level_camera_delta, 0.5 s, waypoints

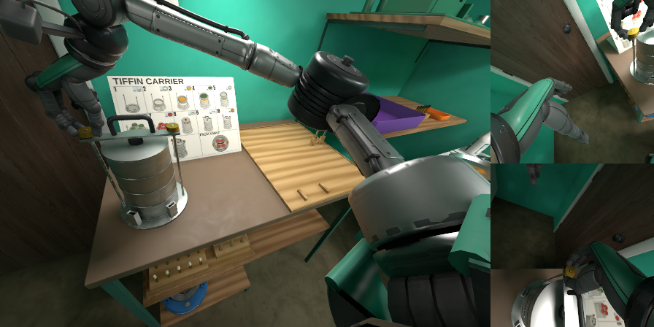R -286 193 304, 0 100 -1, -99 0 10, 22, tips 14 29 124, 24 66 126, 6 67 126, -10 41 66, -22 39 59. L -412 159 76, 0 100 0, 57 0 -82, 96, tips 15 12 123, 21 -106 124, 4 -106 125, -13 -107 122, -28 -104 102. Base. Head -35 29. Camera 441, 7 62 78, 99 -11 0

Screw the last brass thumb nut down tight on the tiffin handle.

R498502499500621498482t502517495i498491498m500490497r500500495l501501498 L500500500 B500500500 E501500
